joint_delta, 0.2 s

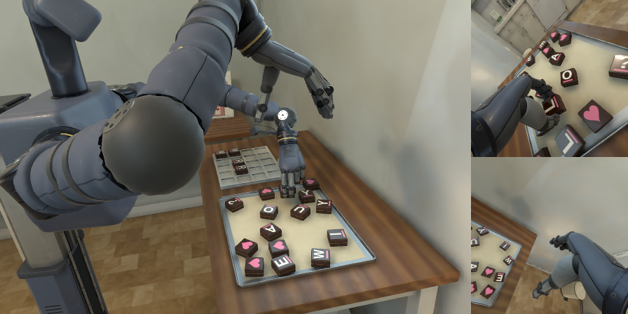R joints 116 42 -76 111 -96 99 -113, 489 -141 407, 0 0 -100, 100 0 0, 96, tips 15 -12 123, 21 106 124, 4 106 125, -13 107 122, -28 104 102. L joints 83 48 -100 84 123 -58 -73, 531 192 57, 0 0 -100, 8 100 0, 38, tips 15 -21 124, 24 -73 125, 6 -73 125, -10 -40 61, -22 -40 56. Torso joints 719. Camera 374 -742 601, 1 91 -41, 99 -5 -10

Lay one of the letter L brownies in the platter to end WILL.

R499499499502499500502500 L515545503498518466478485t500496500i500502500m500502500r500500500l500500500 T501
